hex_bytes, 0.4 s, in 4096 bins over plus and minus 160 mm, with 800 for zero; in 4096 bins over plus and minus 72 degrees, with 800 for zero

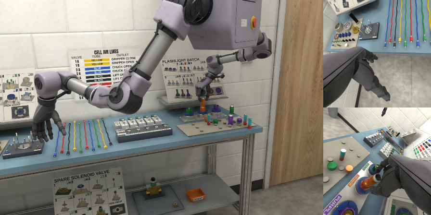R 249 418 1603, 0 100 1, -91 0 -42, 20, tips 15 22 125, 23 71 125, 5 43 74, -11 40 66, -27 38 59. L -430 381 963, 32 93 -19, 78 -37 -51, 96, tips 15 12 123, 26 -105 124, 5 -106 125, -16 -106 122, -40 -102 103. Base. Camera 1402, -1 28 96, 100 3 0

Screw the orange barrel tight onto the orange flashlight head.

80F81E7FA7FF7FF394C9A800800800800800800800800800800800800800800800800800800800800800000800800800800800800800800800800800800800800800800800800
